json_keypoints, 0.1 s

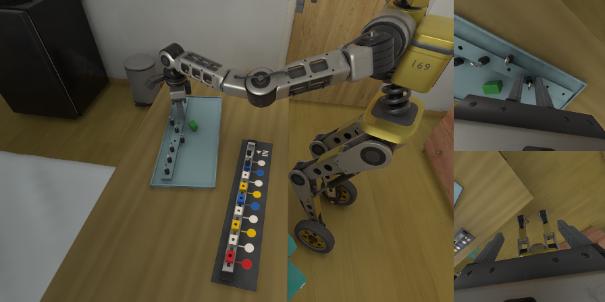R 341 -16 300, 0 0 -100, 0 -100 0, 110. L 542 465 32, 0 0 -100, 74 -67 0, 24. Base. Camera -30 984 641, 39 -56 -73, -81 -59 1
{"right": {"points": [341.1, -16.2, 420.3, 341.1, 48.9, 300.4, 341.0, -81.1, 300.3]}, "left": {"points": [541.5, 464.9, 151.8, 558.4, 450.3, 31.9, 525.6, 479.7, 31.8]}, "base": [0.0, 0.0, 0.000]}

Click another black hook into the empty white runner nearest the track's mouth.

{"left": {"points": [542.0, 464.0, 151.8, 550.0, 457.5, 31.8, 535.1, 470.9, 31.8]}}
